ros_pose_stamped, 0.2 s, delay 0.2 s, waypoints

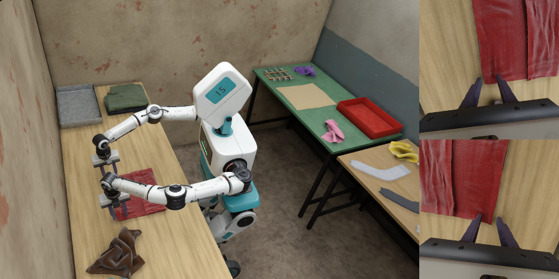R 606 -127 828, -9 -1 -100, 99 11 -9, 45. L 578 127 827, -10 -1 -100, -99 -12 10, 44. Base. Camera 550 1067 2134, -28 -70 -66, -96 27 11
right_pose: {position: {x: 0.6057, y: -0.1270, z: 0.8279}, orientation: {x: -0.664, y: -0.746, z: 0.035, w: 0.031}}
right_gripper: {position: 0.0446}
left_pose: {position: {x: 0.5777, y: 0.1271, z: 0.8271}, orientation: {x: 0.747, y: -0.663, z: -0.031, w: 0.037}}
left_gripper: {position: 0.0443}
base: {forward: 0.0000, left: 0.0000, turn_left: 0.000}

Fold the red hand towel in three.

right_pose: {position: {x: 0.6042, y: -0.1284, z: 0.8139}, orientation: {x: -0.664, y: -0.746, z: 0.036, w: 0.030}}
left_pose: {position: {x: 0.5784, y: 0.1271, z: 0.8138}, orientation: {x: 0.747, y: -0.663, z: -0.029, w: 0.035}}
